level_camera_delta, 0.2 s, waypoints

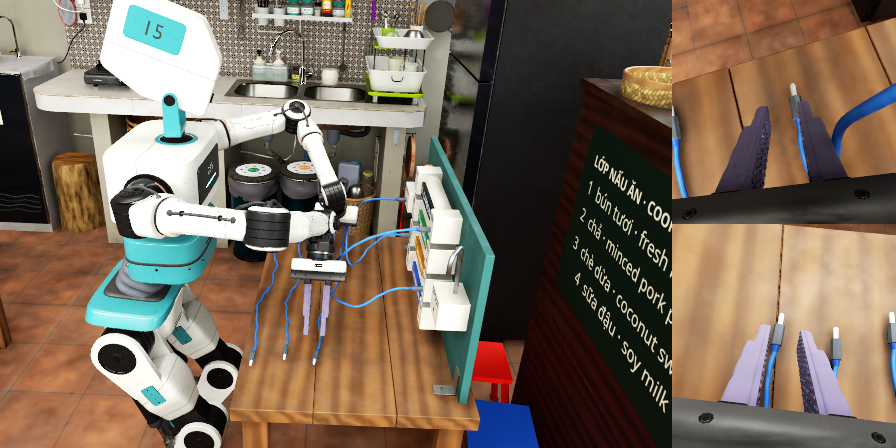R -14 820 1093, -3 82 -58, -100 2 8, 28. L 47 847 1625, 10 82 56, 99 -1 -16, 28. Base. Camera 885, 2 44 90, 100 -4 0

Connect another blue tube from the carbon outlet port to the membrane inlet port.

R508503501501505501501 L515501501500497501500 B500500500
